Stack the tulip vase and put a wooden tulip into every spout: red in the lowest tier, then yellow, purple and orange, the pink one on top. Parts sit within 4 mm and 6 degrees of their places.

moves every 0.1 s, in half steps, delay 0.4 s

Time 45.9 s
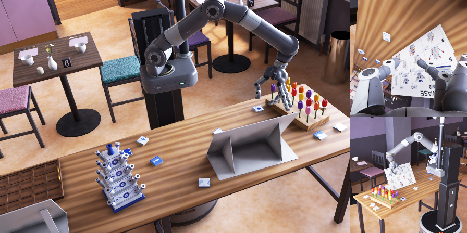C537 R588765618462591484583526451046t500464676i530625657m500534678r470622659e530653644

R542564450
R526568439
R508568432
R492560440
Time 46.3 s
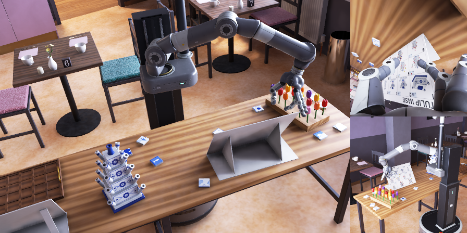C537 R607776616461591484583527452046t500464676i530625657m500534678r470622659e544677644

R485544463
R484526487
R492510497
R497502499
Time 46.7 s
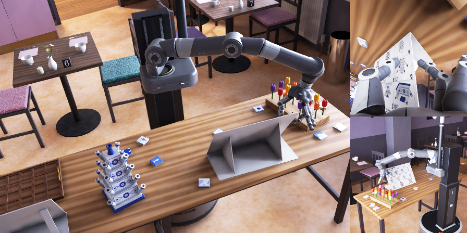C537 R614790604461591485583527452046t500464676i530625657m500534678r470622659e548700639

hold
hold
hold
hold
